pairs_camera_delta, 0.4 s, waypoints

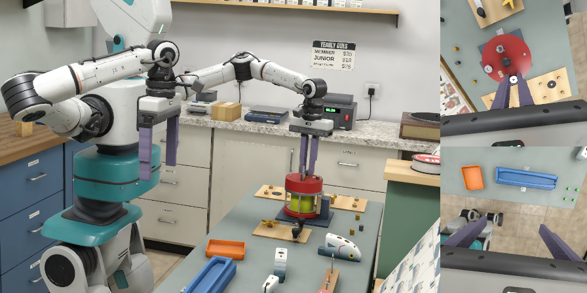R -140 48 1409, -5 97 23, -33 20 -92, 128. L 275 73 1952, -5 97 23, -86 -16 49, 16. Base. Camera 654, 5 -97 -23

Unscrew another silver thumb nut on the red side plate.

R: position x=+0 y=+0 z=+0 | L: position x=+0 y=+0 z=+0 rotation rx=+2.2 ry=-40.0 rz=-9.6 grip=+15 | base forward=+0 left=+0 turn_left=+0.0
